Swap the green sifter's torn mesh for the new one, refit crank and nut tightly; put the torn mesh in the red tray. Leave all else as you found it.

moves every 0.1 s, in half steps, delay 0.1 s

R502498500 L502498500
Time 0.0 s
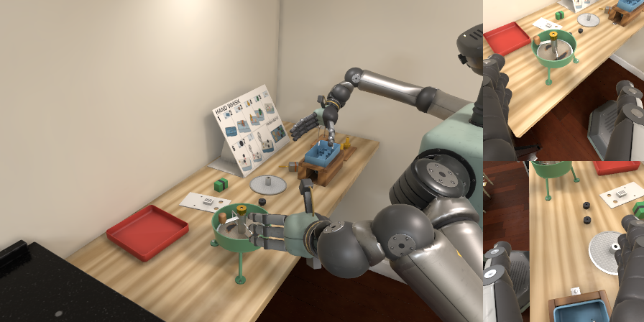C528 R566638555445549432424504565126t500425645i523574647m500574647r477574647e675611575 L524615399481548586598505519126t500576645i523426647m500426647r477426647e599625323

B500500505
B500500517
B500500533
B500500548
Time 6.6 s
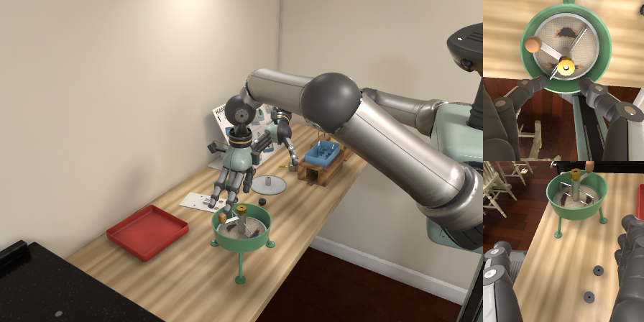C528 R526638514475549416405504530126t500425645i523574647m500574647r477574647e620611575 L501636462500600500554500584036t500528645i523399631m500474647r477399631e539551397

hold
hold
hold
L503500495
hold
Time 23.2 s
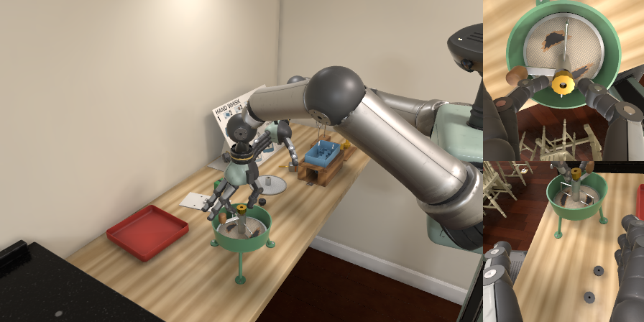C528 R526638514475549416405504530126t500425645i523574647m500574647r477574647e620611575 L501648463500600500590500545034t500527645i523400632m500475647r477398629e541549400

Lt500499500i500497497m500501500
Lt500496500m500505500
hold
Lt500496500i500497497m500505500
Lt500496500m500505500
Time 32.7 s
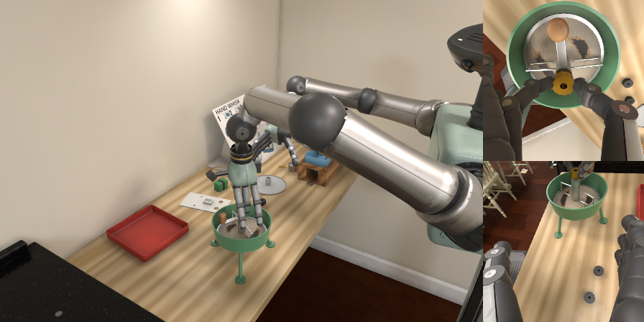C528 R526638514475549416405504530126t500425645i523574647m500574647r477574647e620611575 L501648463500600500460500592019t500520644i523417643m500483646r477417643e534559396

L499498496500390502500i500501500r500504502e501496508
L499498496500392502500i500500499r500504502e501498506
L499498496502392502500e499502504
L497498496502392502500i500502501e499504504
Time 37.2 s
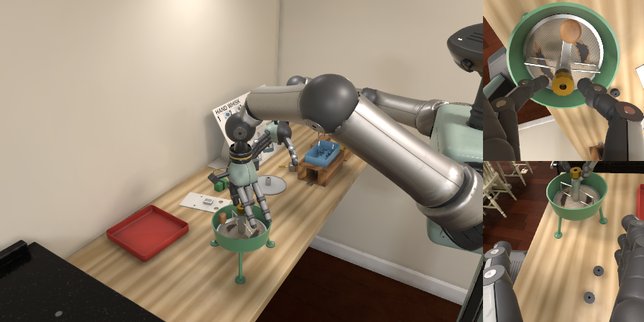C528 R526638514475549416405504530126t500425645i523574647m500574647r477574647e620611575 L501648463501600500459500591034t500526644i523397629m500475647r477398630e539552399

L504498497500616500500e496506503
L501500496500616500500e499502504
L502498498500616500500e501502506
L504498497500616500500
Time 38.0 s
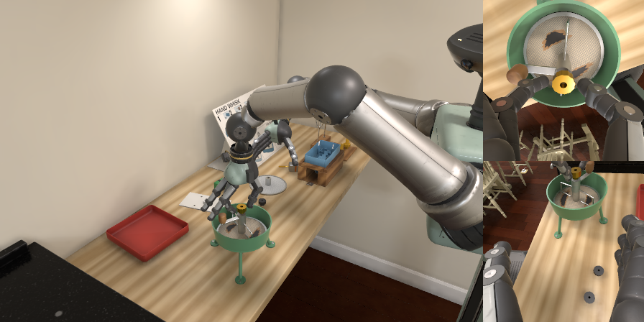C528 R526638514475549416405504530126t500425645i523574647m500574647r477574647e620611575 L501647463500600500589500545034t500526644i523397629m500475647r477397629e542549400

hold
Lt500498501m500504500
Lt500496501m500506500
hold
Lt500495500m500506500
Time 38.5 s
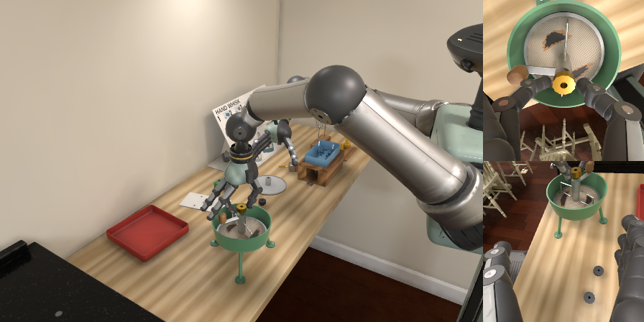C528 R526638514475549416405504530126t500425645i523574647m500574647r477574647e620611575 L501647463500600500589500545028t500524645i523397629m500478647r477397629e542549400

Lt500498499m500502499
Lt500492497i500501501m500512496r500502502
Lt500483493i500504503m500525488r500506505
Lt500475489i500507506m500536480
L502498498500486500500t500475489i500507505m500536480r500506505e485518496
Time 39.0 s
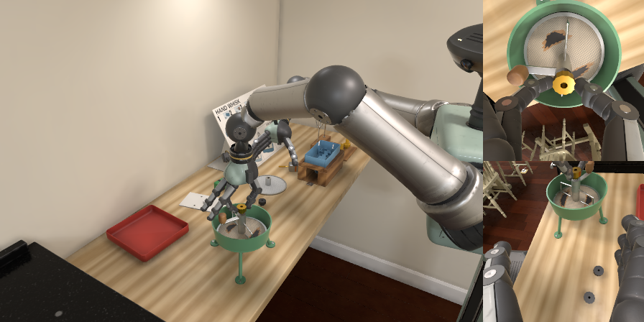C528 R526638514475549416405504530126t500425645i523574647m500574647r477574647e620611575 L501647463500600500589500545021t500521644i523399630m500482646r477399631e542549400

L502498498500454500500i500506505r500506505
L502498498500422500500i500506505m500536480r500506505
L502498498500400502500t500476489i500507504r500507505
L502498498500390502500i500506504
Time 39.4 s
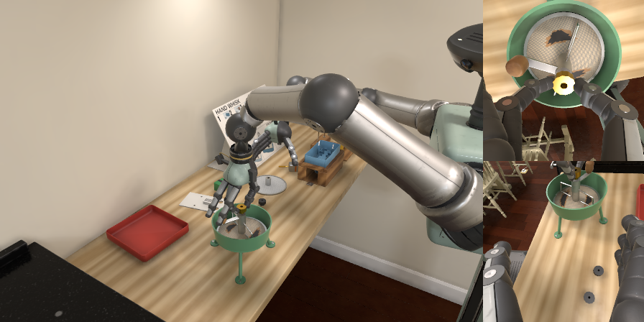C528 R526638514475549416405504530126t500425645i523574647m500574647r477574647e620611575 L501648463501600500570500571019t500520644i523406636m500483646r477406636e539552399

L500498498502386500500i500505503
L500498498502384500500i500507504r500503502
L500498498500384500500i500505503r500504502e488520502
L498498498500386502500e495508507
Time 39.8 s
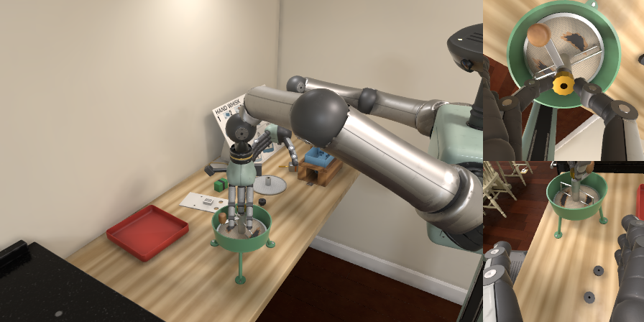C528 R526638514475549416405504530126t500425645i523574647m500574647r477574647e620611575 L501648463501600500482500598019t500520644i523415642m500483646r477412640e534559396

L498496498500384502500i500503501e501500508
L497496496500382500500r500503502e501500506
L497498496500384500500i500502501r500504502e501500506
L497498496500384502500i500504501e499502504
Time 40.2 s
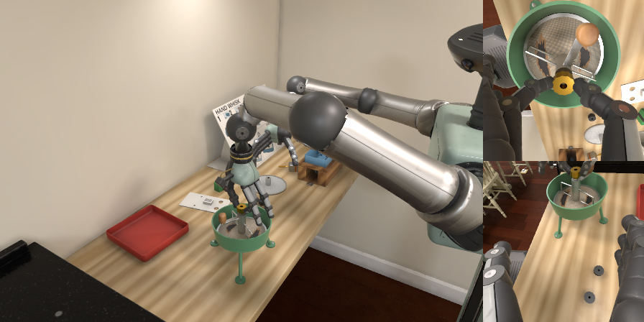C528 R526638514475549416405504530126t500425645i523574647m500574647r477574647e620611575 L501647463501600500420501559019t500520644i523419644m500482646r477415642e534559396

L499496496500384502500e498504502
L499498496500384502500e501500504
L499498496500384502500r500502501e501502504
L499496496500386502500e501500504
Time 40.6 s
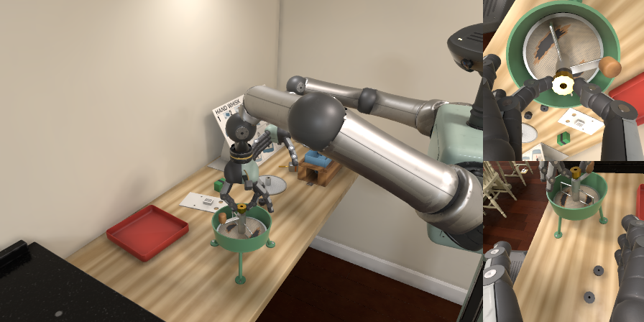C528 R526638514475549416405504530126t500425645i523574647m500574647r477574647e620611575 L501647463500600500403500477019t500519644i523423645m500482646r477419644e534559397

L499498496502384500500e498504502
L499498496502384502500e501500504
L501496496500384502500e501502504
L501496496500384500500e501500506
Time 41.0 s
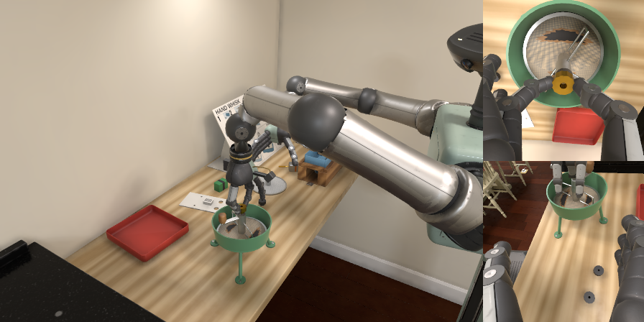C528 R526638514475549416405504530126t500425645i523574647m500574647r477574647e620611575 L501647463500600500464500407019t500519644i523423645m500482646r477421645e534559396

L501494496500384500500e503496506
L502492498500384502500e501496508
L502492498500384502500e503494508
L504494497500406500500e501500506
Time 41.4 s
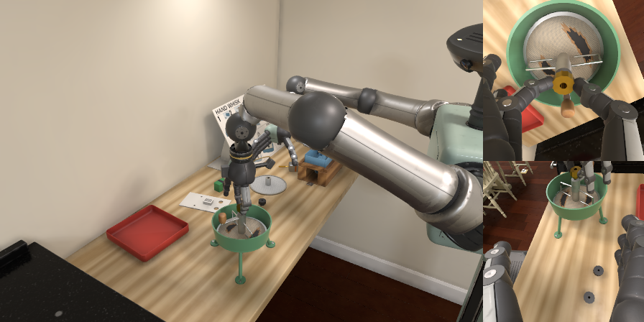C528 R526638514475549416405504530126t500425645i523574647m500574647r477574647e620611575 L501647463500600500539500408019t500519644i523423645m500482646r477421645e534558396

L504496497500452500500
L502498498500486500500
hold
hold
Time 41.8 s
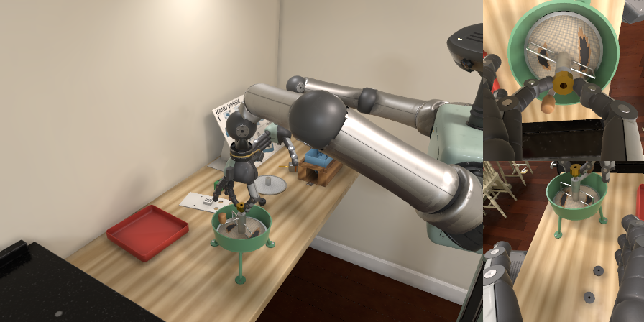C528 R526638514475549416405504530126t500425645i523574647m500574647r477574647e620611575 L501646463500600500574500433019t500519644i523423645m500482646r477421645e534558396

Ri500502499r500502499
Ri500509496r500509496
Ri500514493r500514493
Ri500522487r500522487
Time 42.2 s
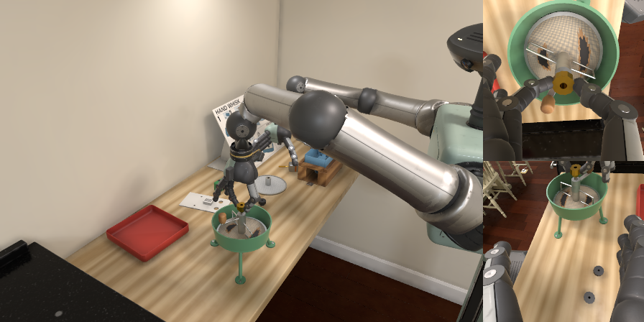C528 R526638514475549416405504530126t500425645i523578645m500574647r477578645e620611575 L501646463500600500574500433019t500519644i523423645m500482646r477421645e534558396

Ri500516490r500516490
Ri500513491r500513491
Ri500508494r500508494
Ri500507495r500507495
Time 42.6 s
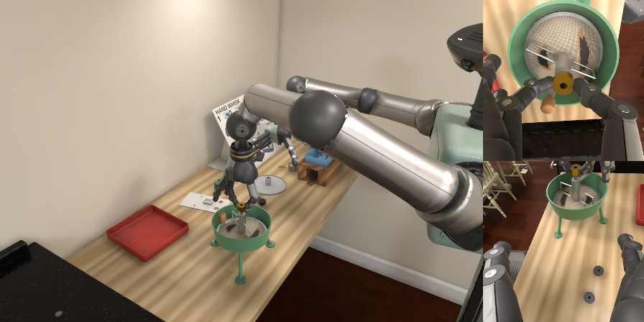C528 R526638514475549416405504530126t500424645i523599632m500574647r477599632e620611575 L501646463500600500574500433019t500519644i523423645m500482646r477421645e534558396

hold
R501498496503498506500t500503500m500497500 L502492498t500478490m500535482
R498496490505492517500t500507500m500494500 L502476498m500533483
R495494485509484533500t500510500m500491500 L503460495502508500500t500479491e517474505
